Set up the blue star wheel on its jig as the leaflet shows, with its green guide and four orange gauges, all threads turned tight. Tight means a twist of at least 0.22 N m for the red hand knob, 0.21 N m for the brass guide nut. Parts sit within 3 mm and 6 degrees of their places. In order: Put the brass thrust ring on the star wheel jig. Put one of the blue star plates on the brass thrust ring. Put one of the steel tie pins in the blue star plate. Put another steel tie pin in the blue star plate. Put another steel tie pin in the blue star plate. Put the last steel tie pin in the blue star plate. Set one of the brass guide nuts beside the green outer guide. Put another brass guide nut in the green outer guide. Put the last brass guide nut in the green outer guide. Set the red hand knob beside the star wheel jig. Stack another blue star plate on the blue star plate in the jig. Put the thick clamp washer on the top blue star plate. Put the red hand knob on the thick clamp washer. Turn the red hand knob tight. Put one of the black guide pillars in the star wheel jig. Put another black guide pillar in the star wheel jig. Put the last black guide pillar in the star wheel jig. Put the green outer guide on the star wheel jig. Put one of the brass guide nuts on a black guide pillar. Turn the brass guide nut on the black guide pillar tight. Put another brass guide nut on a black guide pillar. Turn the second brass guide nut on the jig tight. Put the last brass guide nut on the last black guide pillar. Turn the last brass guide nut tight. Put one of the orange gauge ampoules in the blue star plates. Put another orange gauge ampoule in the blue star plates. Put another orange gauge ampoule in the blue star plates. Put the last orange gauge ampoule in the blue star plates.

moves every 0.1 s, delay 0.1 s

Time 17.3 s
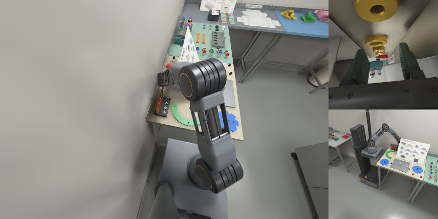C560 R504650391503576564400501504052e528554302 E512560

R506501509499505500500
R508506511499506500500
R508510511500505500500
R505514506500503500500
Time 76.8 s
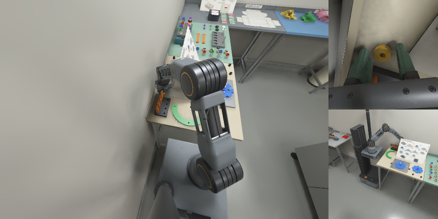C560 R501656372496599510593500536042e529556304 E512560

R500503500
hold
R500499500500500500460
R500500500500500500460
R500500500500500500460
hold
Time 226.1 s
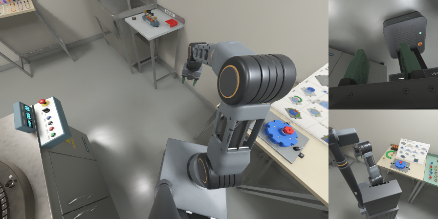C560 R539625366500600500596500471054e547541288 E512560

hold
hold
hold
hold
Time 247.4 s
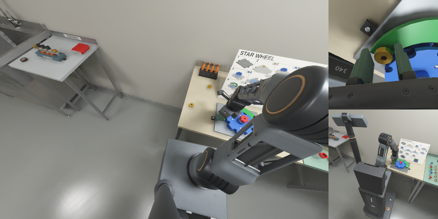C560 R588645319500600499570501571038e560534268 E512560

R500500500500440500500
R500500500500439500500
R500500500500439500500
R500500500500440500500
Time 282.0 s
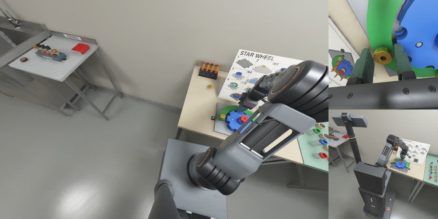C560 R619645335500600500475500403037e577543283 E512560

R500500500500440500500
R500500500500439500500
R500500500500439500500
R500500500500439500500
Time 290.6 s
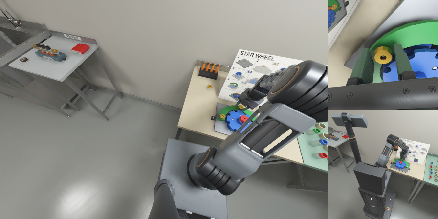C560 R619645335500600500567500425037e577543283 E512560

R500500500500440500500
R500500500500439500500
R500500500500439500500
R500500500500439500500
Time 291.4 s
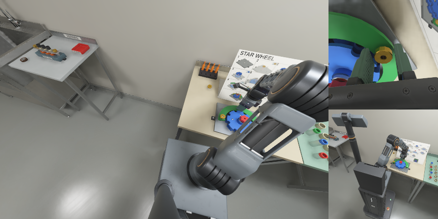C560 R619645335499600500550501586037e577543283 E512560

R500500500500439500500
R500500500500439500500
R500500500500444500463
R500499500500465500500
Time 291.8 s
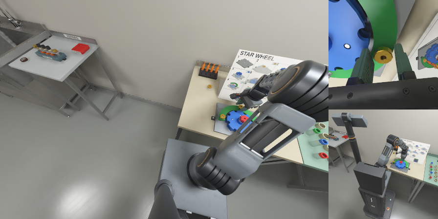C560 R619645335500600500465500594037e577543283 E512560

R500500500500486500500
R500500500
hold
hold
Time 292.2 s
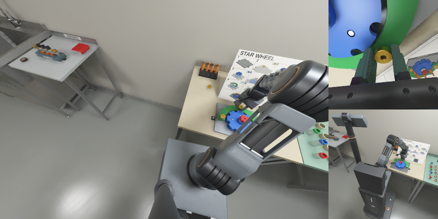C560 R619645335500600500446500584027e577543283 E512560

hold
hold
R500500500500525500500
R500500500500549500500
R500500500500560500500
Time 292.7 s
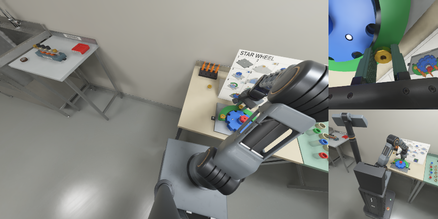C560 R619645335500600500477500597027e577543283 E512560

R500500500500561500500
R500500500500560500500
R500500500500561500500
R500500500500560500500
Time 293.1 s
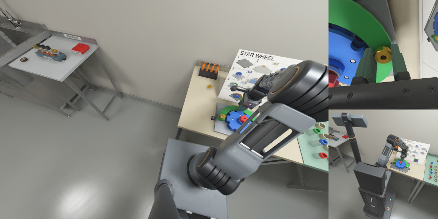C560 R619645335500600499561500579027e577543283 E512560

R500500500500561500500
R500500500500561500500
R500500500500560500500
R500500500500560500500
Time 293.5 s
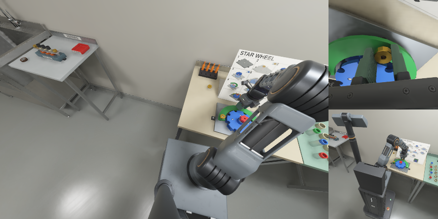C560 R619645335500600499600500503027e577543284 E512560

R500500500500561500500
R500500500500561500500
R500500500500561500500
R500500500500560500500
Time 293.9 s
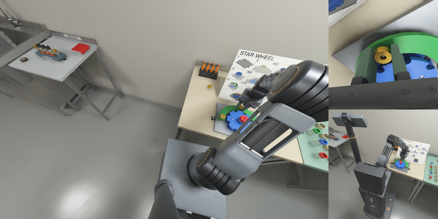C560 R619645335500600499573500432027e577543284 E512560

R500500500500561500500
R500500500500561500500
R500500500500561500500
R500500500500561500500
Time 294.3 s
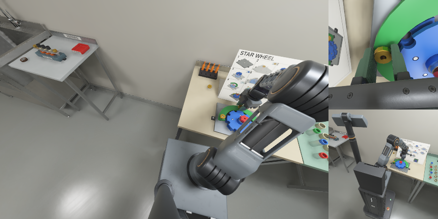C560 R619645335499600500483500401027e577543284 E512560

R500500500500561500500
R500500500500561500500
R500500500500561500500
R500500500500561500500
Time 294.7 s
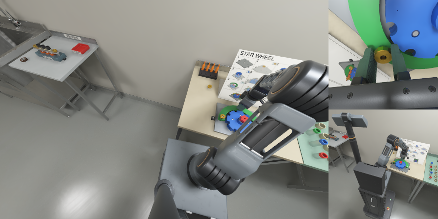C560 R619645335499600500418499442027e577543283 E512560

R500500500500560500500
R500500500500561500500
R500500500500557500510
R500500500500536500500
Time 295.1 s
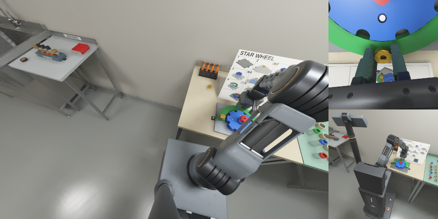C560 R619645335500600500403500525027e577543283 E512560

R500500500500514500500
hold
hold
hold
R500500500500477500500
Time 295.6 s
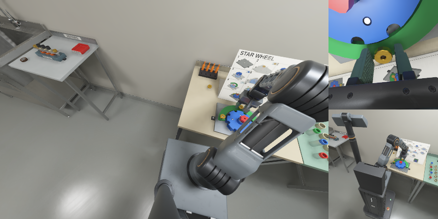C560 R619645335500600500411500546037e577543283 E512560

R500500500500453500500
R500500500500443500500
R500500500500442500500
R500499500500442500500
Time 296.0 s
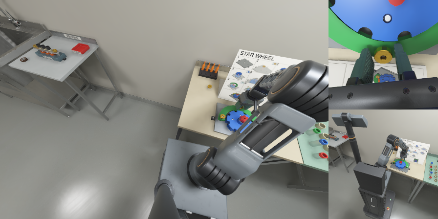C560 R619645335500600500400500494037e577543283 E512560

R500499500500443500500
R500500500500443500500
R500500500500442500500
R500500500500442500500
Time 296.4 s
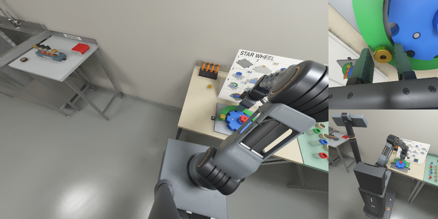C560 R619645335499600500447500415037e577543283 E512560

R500499500500443500500
R500500500500442500500
R500500500500443500500
R500500500500442500500
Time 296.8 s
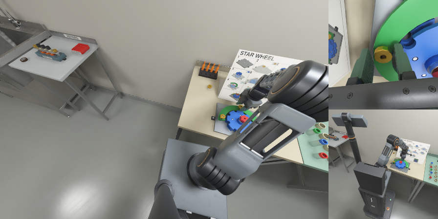C560 R619645335499600500528500404037e577543283 E512560

R500500500500442500500
R500500500500442500500
R500500500500442500500
R500500500500443500500
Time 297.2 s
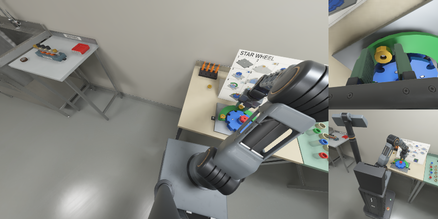C560 R619645335499600500591500458037e577543283 E512560

R500500500500443500500
R500500500500442500500
R500500500500443500500
R500500500500443500500
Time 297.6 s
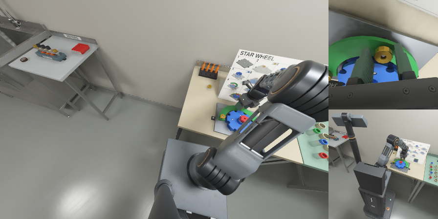C560 R619645335499600500595501530037e577543283 E512560

R500500500500441500500
R500499500500442500500
R500499500500443500500
R500500500500442500500
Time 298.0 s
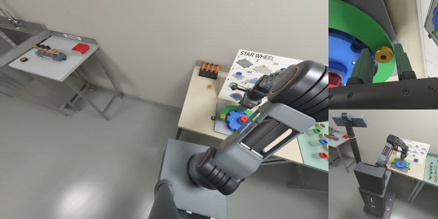C560 R619645335500600499541501591037e577543284 E512560

R500500500501446500463
R500500500501465500500
R500500500500487500500
hold
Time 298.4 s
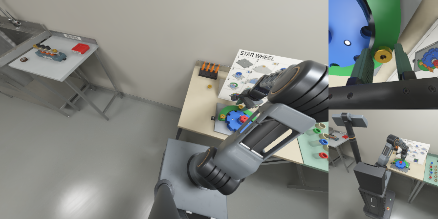C560 R619645335500600500471500596037e577543283 E512560

hold
hold
hold
hold
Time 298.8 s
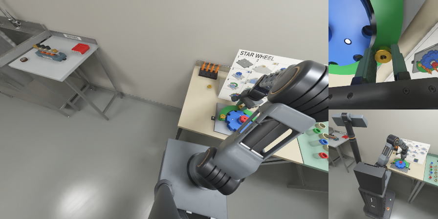C560 R619645335500600500470500595027e577543283 E512560

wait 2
R500500500500523500500
R500500500500547500500
R500500500500557500500
R500500500500557500500
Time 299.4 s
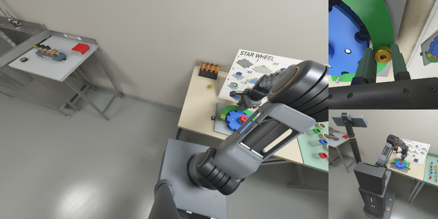C560 R619645335500600500523500597027e577543283 E512560

R500500500500557500500
R500500500500558500500
R500500500500558500500
R500500500500558500500
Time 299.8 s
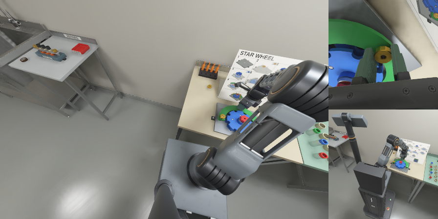C560 R619645335500600500582500557027e577543283 E512560

R500500500500558500500
R500500500500558500500
R500500500500558500500
R500500500500558500500
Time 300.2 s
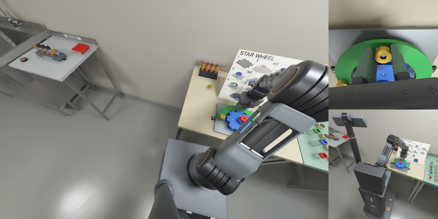C560 R619645335500600500597500476027e577543283 E512560

R500500500500558500500
R500500500500558500500
R500500500500558500500
R500500500500557500500
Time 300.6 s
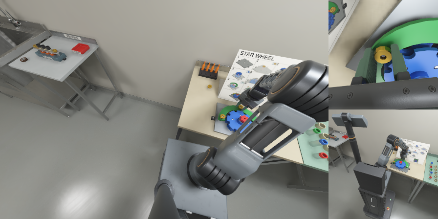C560 R619645335500600500545500411027e577543283 E512560

R500500500500557500500
R500500500500558500500
R500500500500558500500
R500500500500558500500
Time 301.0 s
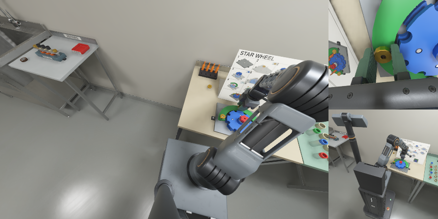C560 R619645335500600500454500411027e577543284 E512560

R500500500500558500500
R500500500500558500500
R500500500500557500500
R500500500500557500500
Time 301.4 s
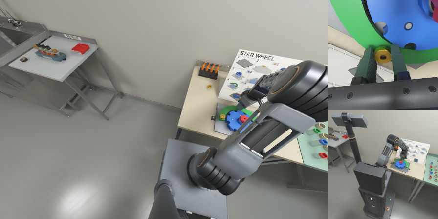C560 R619645335500600500403500475027e577543284 E512560

R500500500500558500500
R500500500500554500510
R500500500500535500500
hold
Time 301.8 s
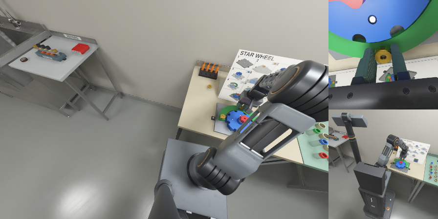C560 R619645335500600500410500544031e577543284 E512560

R500500500500502500500
hold
hold
R500500500500476500500
R500500500500453500500
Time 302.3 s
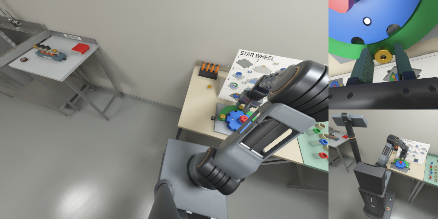C560 R619645335500600500410500543037e577543284 E512560

R500499500500444500500
R500499500500442500500
R500500500500442500500
R500500500500442500500
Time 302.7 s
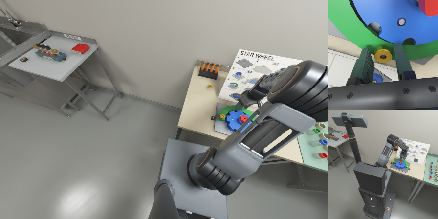C560 R619645335500600500407500463037e577543283 E512560

R500500500500443500500
R500500500500443500500
R500500500500442500500
R500500500500441500500
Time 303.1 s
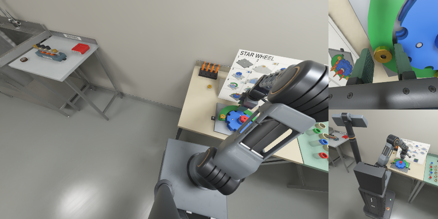C560 R619645335500600500466500406037e577543283 E512560

R500499500500442500500
R500499500500443500500
R500500500500443500500
R500500500500442500500
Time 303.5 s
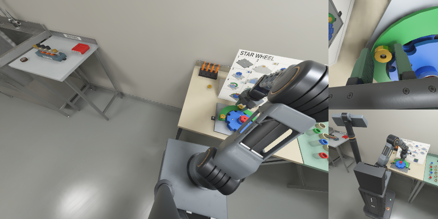C560 R619645335500600500557500418037e577543283 E512560

R500500500500442500500
R500500500500443500500
R500500500499442500500
R500500500500442500500
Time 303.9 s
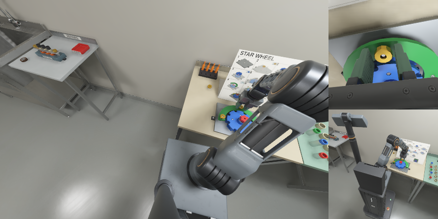C560 R619645335500600500599500488037e577543283 E512560

R500500500500442500500
R500500500500442500500
R500500500500443500500
R500500500500442500500
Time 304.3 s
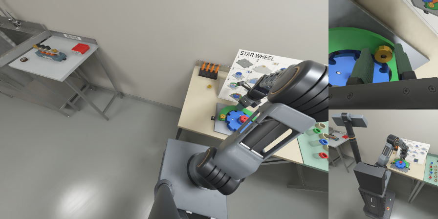C560 R619645335499600500574501567037e577543283 E512560

R500500500500443500500
R500500500500442500500
R500500500500442500500
R500500500501446500463
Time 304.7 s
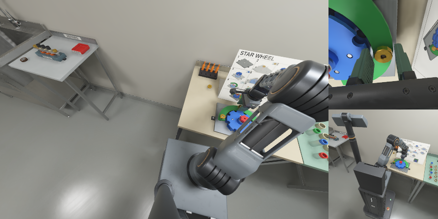C560 R619645335500600499500501600037e577543284 E512560

R500500500501465500500
R500500500500487500500
hold
hold
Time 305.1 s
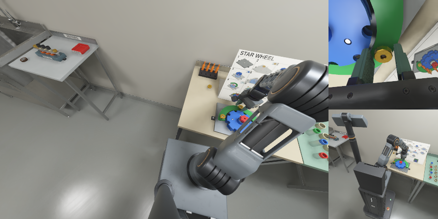C560 R619645335500600500469500595031e577543283 E512560

hold
hold
hold
R500500500500524500500
R500500500500548500500
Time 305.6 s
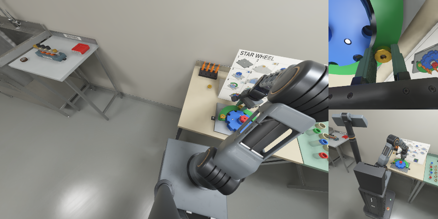C560 R619645335500600500473500596027e577543284 E512560

R500500500500559500500
R500500500500560500500
R500500500500559500500
R500500500500560500500
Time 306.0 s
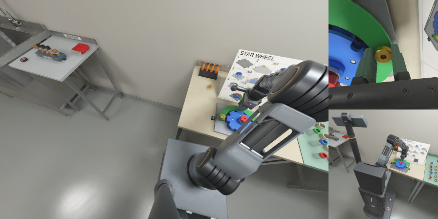C560 R619645335500600500563500578027e577543283 E512560

R500500500500559500500
R500500500500559500500
R500500500500560500500
R500500500500560500500
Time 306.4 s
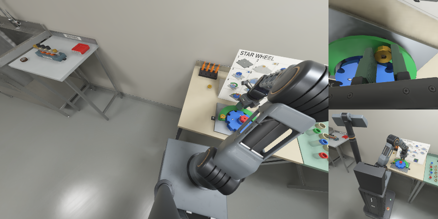C560 R619645335500600500599500514027e577543283 E512560

R500500500500560500500
R500500500500559500500
R500500500500559500500
R500500500500559500500
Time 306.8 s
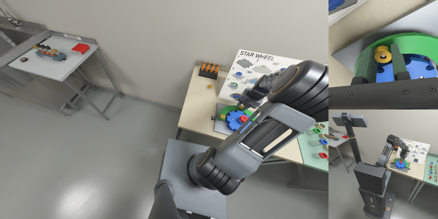C560 R619645335500600500566500425027e577543284 E512560

R500500500500559500500
R500500500500560500500
R500500500500559500500
R500500500500559500500
